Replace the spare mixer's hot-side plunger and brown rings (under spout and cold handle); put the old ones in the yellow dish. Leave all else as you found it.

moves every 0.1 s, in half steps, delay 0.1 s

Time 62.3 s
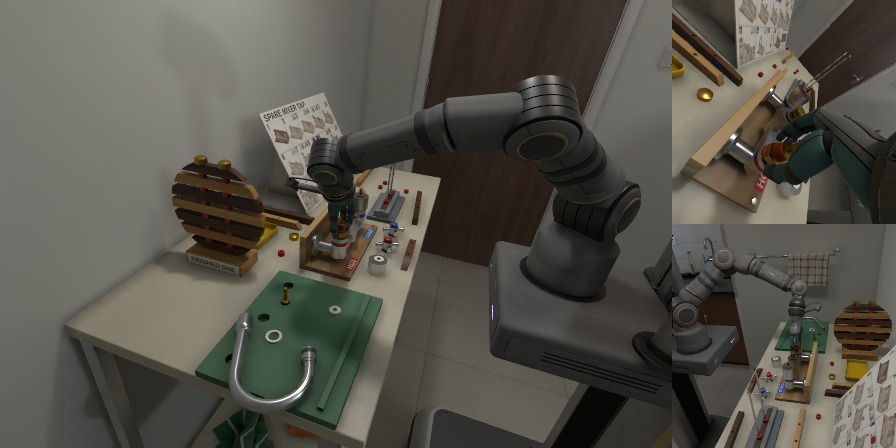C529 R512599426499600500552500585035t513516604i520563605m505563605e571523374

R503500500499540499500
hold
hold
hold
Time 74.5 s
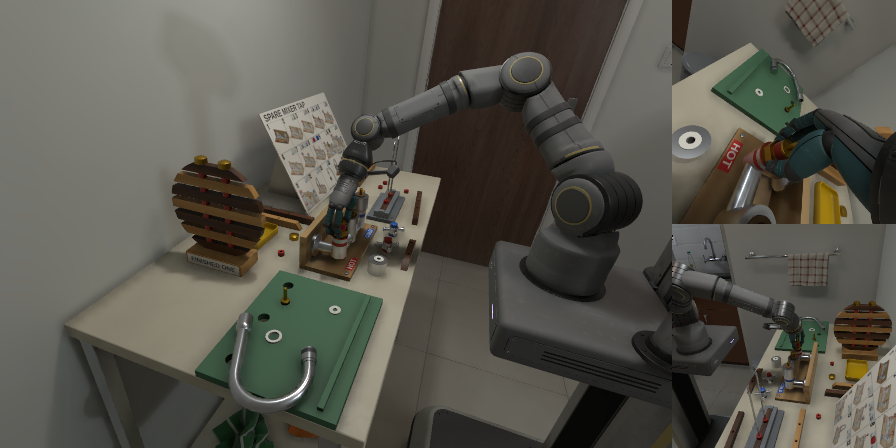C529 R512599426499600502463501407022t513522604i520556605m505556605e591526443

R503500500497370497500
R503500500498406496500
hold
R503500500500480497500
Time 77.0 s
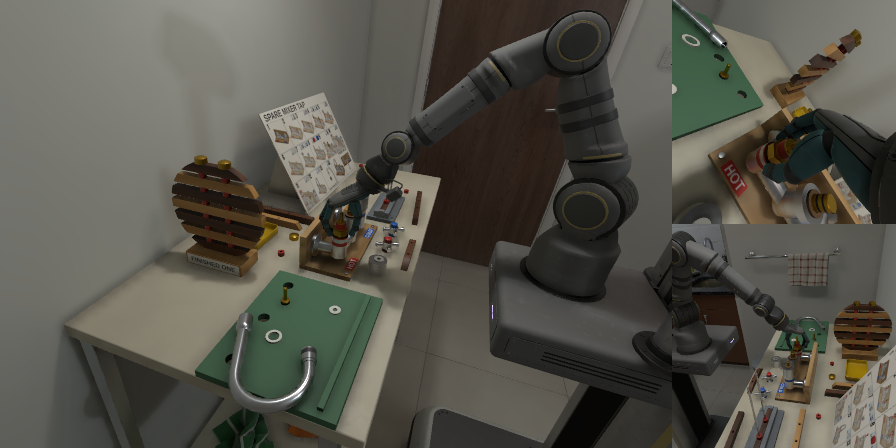C529 R513599426501600500401501511034t513516604i520563605m505563605e598502415

R499496501501554501500
R499498501501554501500
R499496501501560501500e476506408
R497496503501564501500
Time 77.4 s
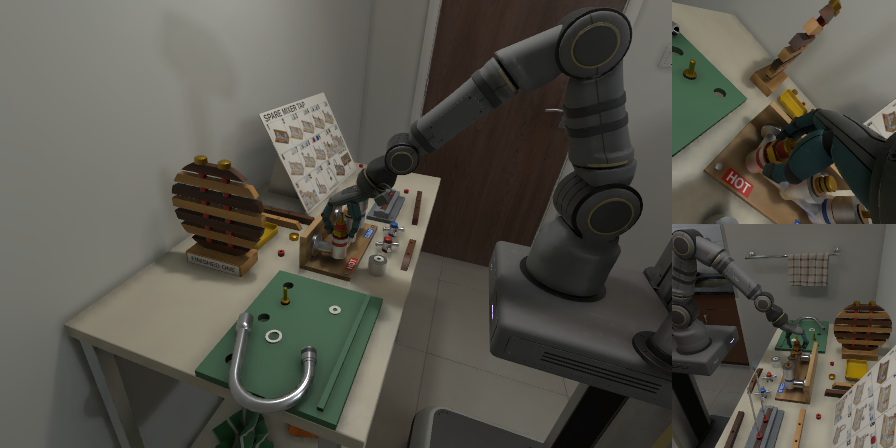C529 R513599426501600499410501544034t513516604i520563605m505563605e594501397

R497494503501568501500
R497496503503578500500
R497496503503598500500e464538415
R497496503503618500500
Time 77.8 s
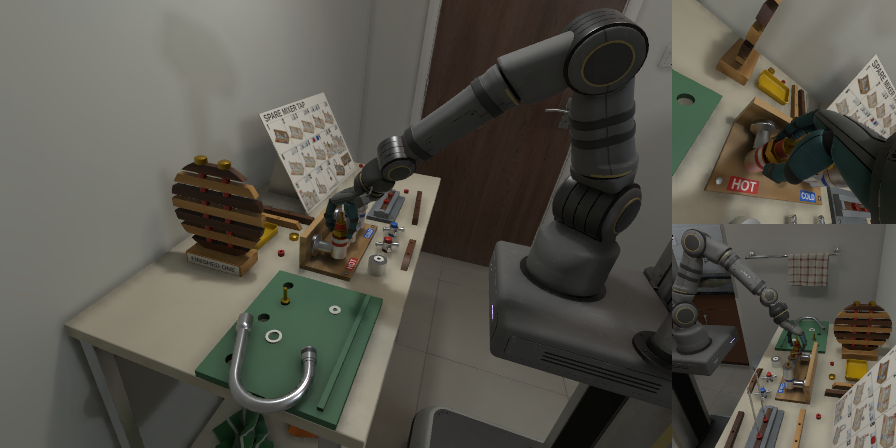C529 R513599426501600499437501577034t513516604i520563605m505563605e589505383

R499496501501630501500
R499498501501636501500
R499500499501636501500
R501502499500638500500
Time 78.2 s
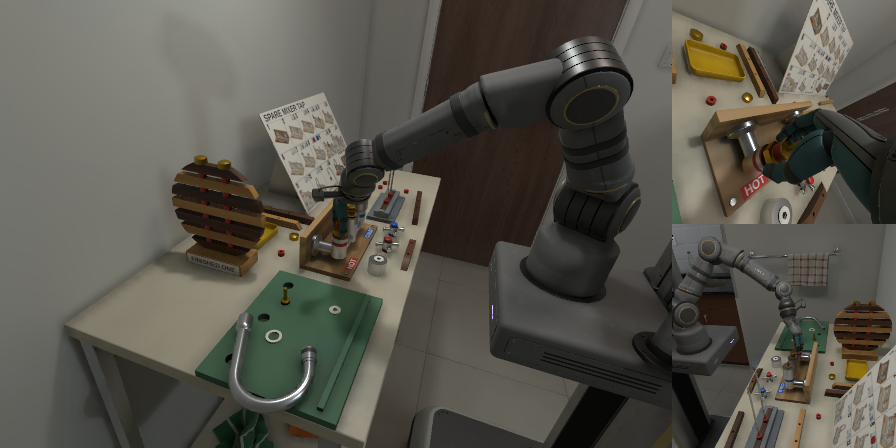C529 R513598426500600499496501600034t513516604i520563605m505563605e582512376

R501502499500638500500
R503502500499620499500
R501502499500580497500
R503500500
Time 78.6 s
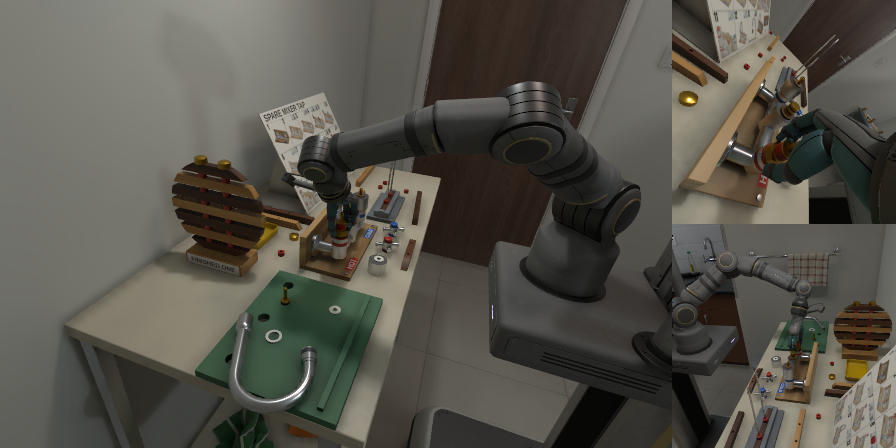C529 R512598426499600500564501576034t513516604i520563605m505563605e569526376

R503500500499514499500
hold
hold
Rt500502500i500498500m500498500
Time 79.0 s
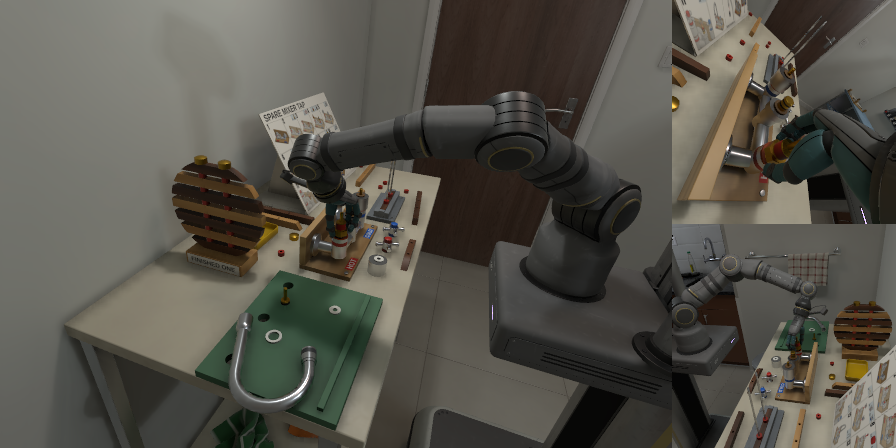C529 R513599426500600500572500569034t513516604i520563605m505563605e566529379

Rt500505500i500495500m500495500
hold
Rt499504500i500495500m501495500
Rt499499500i500495500m501495500
Rt500503499i500498499m500499499
Rt501514496i499494498m499495497
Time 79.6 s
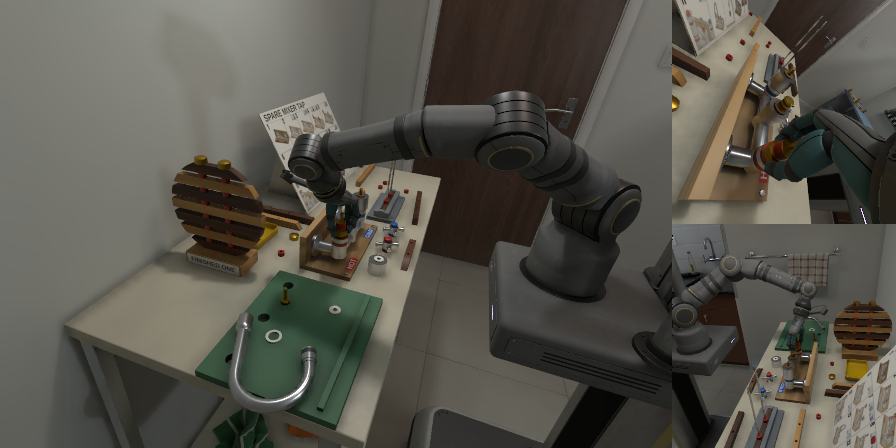C529 R513599426500600500572500569026t513518605i520557606m506557606e566529379

Rt502524493i499490497m499491496
R499498501500498500500t503527491i499488497m500488496
R500498503500466500500i498487496m500488496
R500498503500424500500i498486496
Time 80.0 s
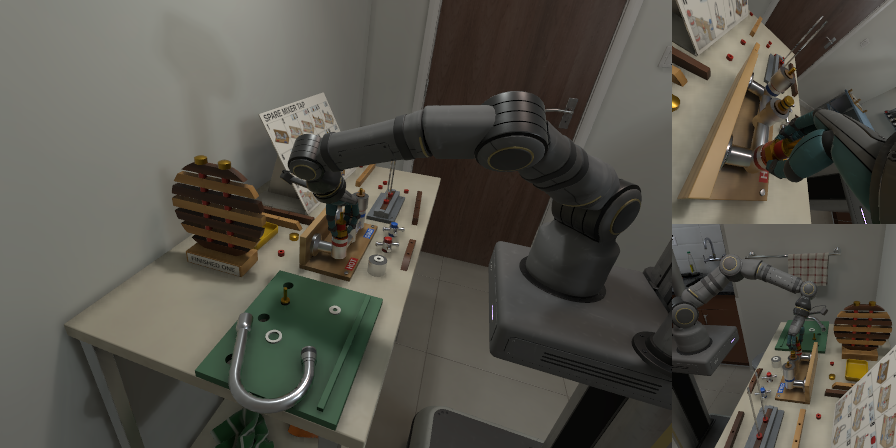C529 R513599426500600500572500570022t512522604i520557605m505557605e566529379

R500498503500386500500
R500498503500368500500
R500498503500362500500
R499498501500362500500
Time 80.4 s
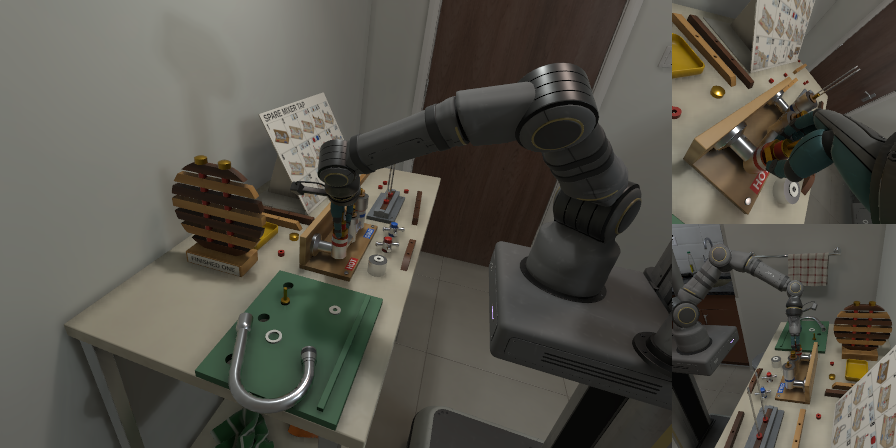C529 R513599426500600500510500599022t512522604i520556605m505556605e578516374

R499498501500362500500t505526490
R500498500500364500500
R499500499500380500500
R499500499499400501500
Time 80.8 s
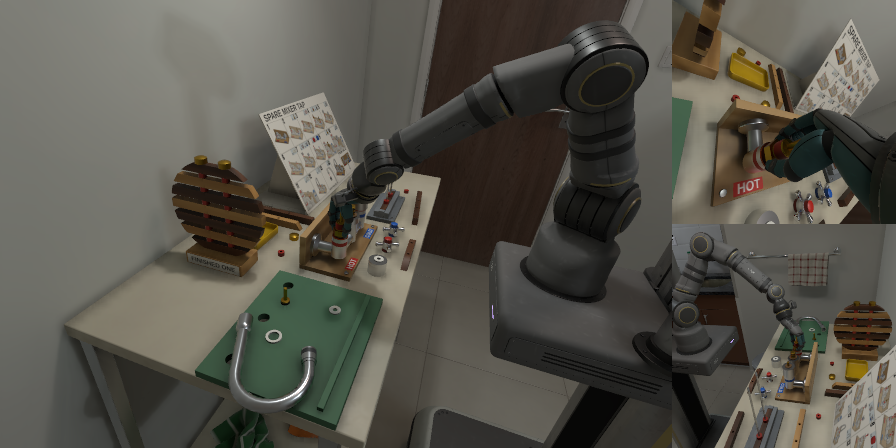C529 R513599426501600500439501579022t514522604i520557605m505556605e589505383

R499500499499418501500
R499500499499428501500
R499500499500434500500e523488584
R499500499500440500500
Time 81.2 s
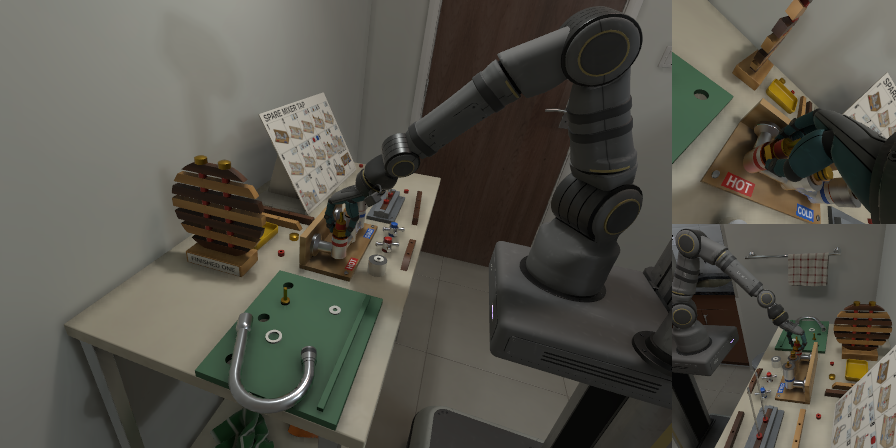C529 R513599426501600500413501550022t514522604i520557605m505556605e593502393

R497500497500444500500
R497500497500448500500
R497500497497448500500e522508585
R500500497497438500500
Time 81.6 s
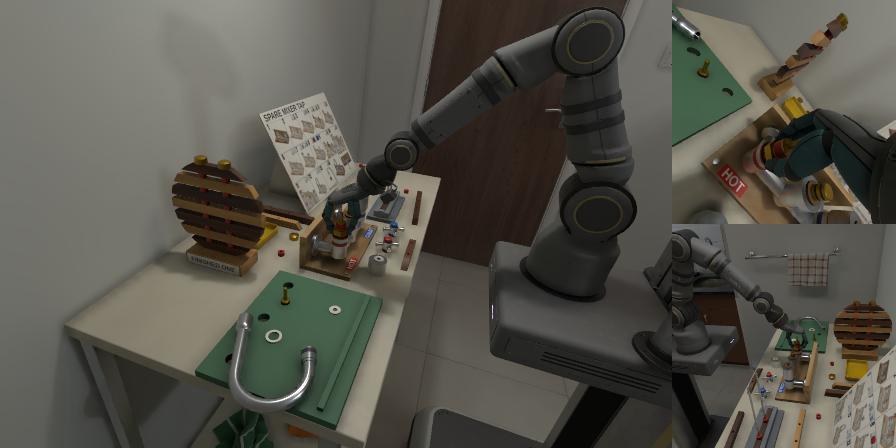C529 R513599426501600501402500520022t514522604i520557605m505556605e596501407

R498500496496418499500e523532611
R498498496497400500500
R498498496496382502500
R498498496496370502500
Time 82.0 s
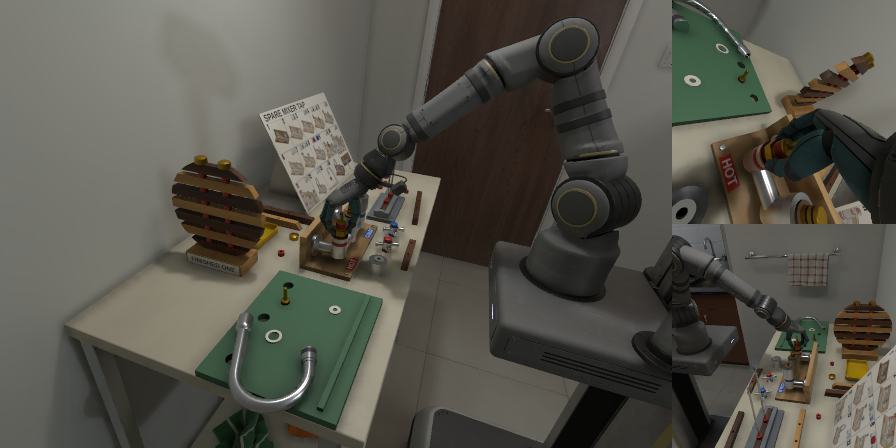C529 R513599426501600502403502475022t514522604i520557605m505556605e600505423

R500498497496364502500
R500498497497362500500
R501498496499362499500
R503500497499362499500
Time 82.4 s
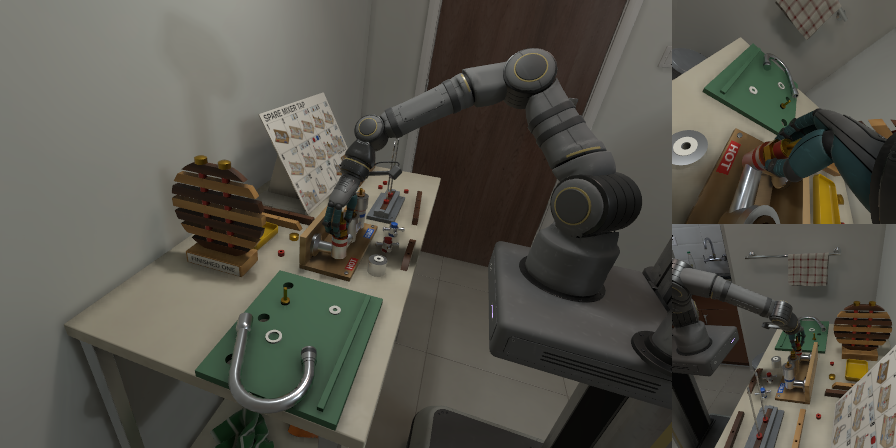C529 R512598426499600501447500415022t514522604i520557605m505555605e597518440

R503500497500362497500t501526490i498486495
R504500498500372497500
R504500498500408497500
hold
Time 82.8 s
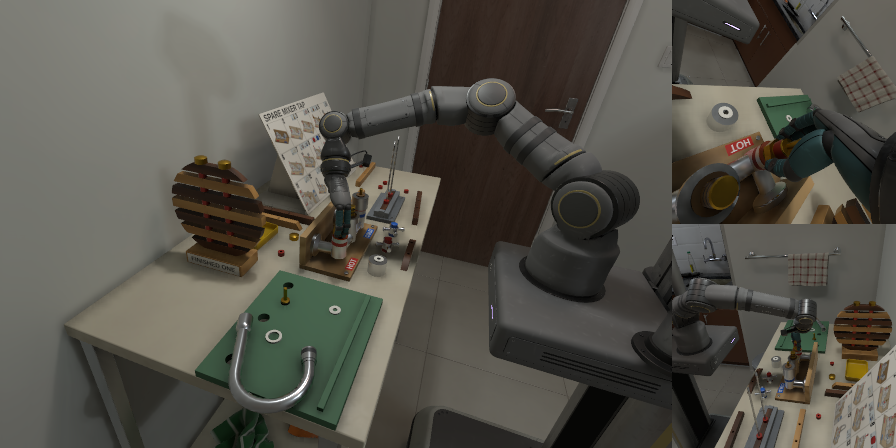C529 R512598426498600500524501403022t514522604i520557605m505555605e579535440

hold
hold
hold
Rt502524491i498487496m500490496
R503500500500498497500t501512497i499493498m500495498
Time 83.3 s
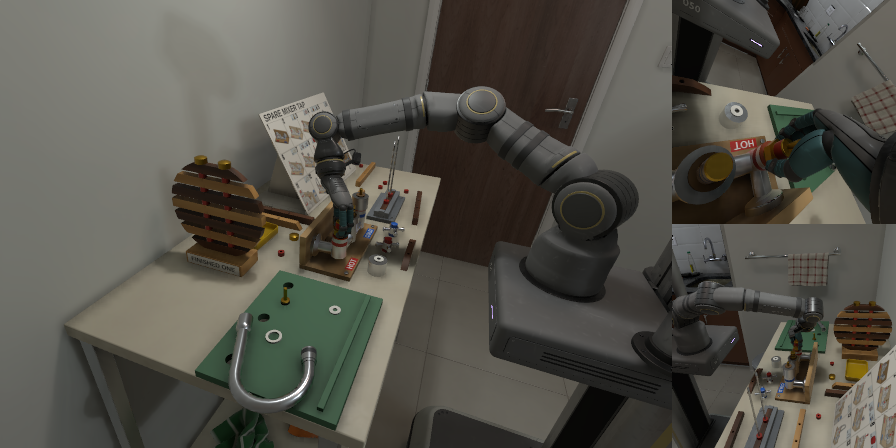C529 R512598426499600500532501405022t513522604i520557605m505555605e577536439

Rt500499500i500501500m500500501
Rm500501500
R503500500500508500500t500499500i500502500m500502500
R501500501500544500500t500499500i500502500m500502500
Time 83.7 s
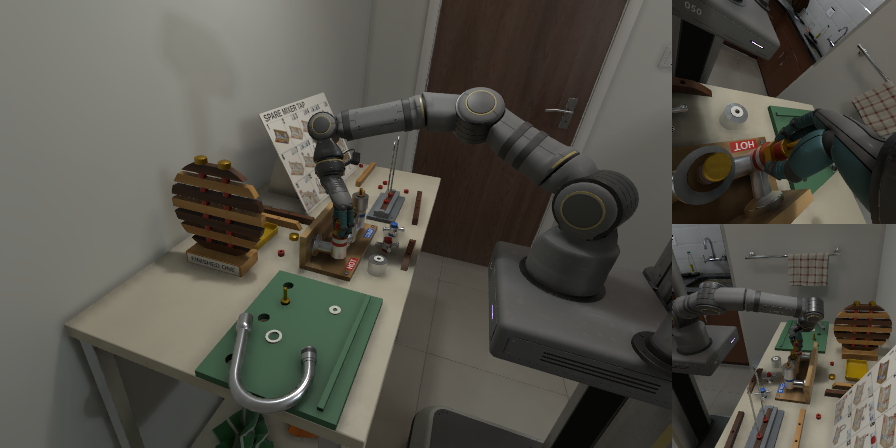C529 R512598426500600500532500405026t513519604i520558605m505557605e577537439

R501498501500586500500t500498500i500503500m500504500
R501498501500618500500t500496500i500504500m500505500
R503498500500632500500
R503498500500638500500m501502500
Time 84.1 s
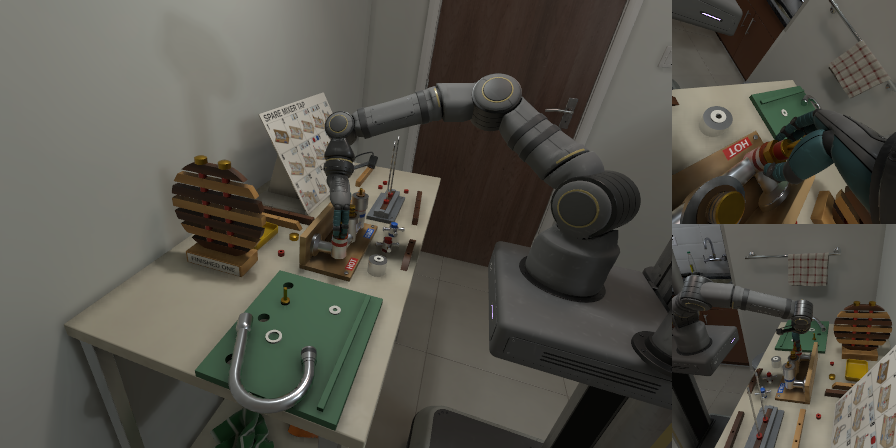C529 R512598426500600501478501402034t513516605i520562605m505562605e589527442

R501498501499640501500t500500499
R501500501499640501500t500501500
R503502503499636501500
R501502501500630500500
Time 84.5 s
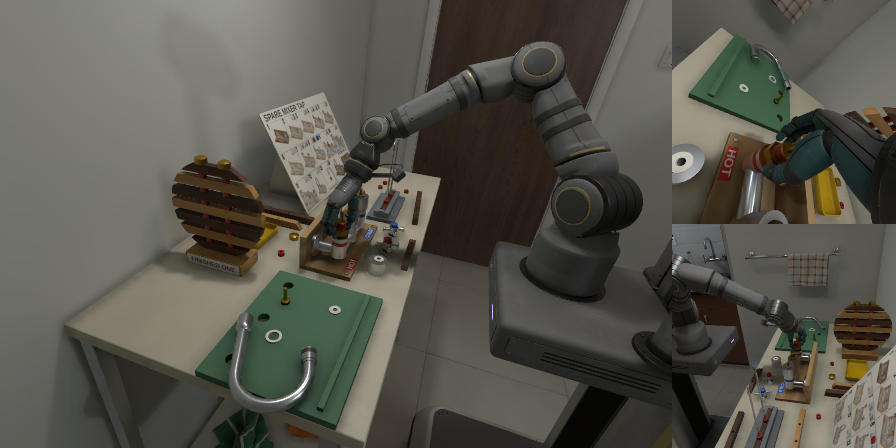C529 R513598426501600501421501439035t513515604i520563605m506562605e598515438

R500502503500624500500
R500498503501606501500
R497494503500584503500
R497492503500566503500e482478405
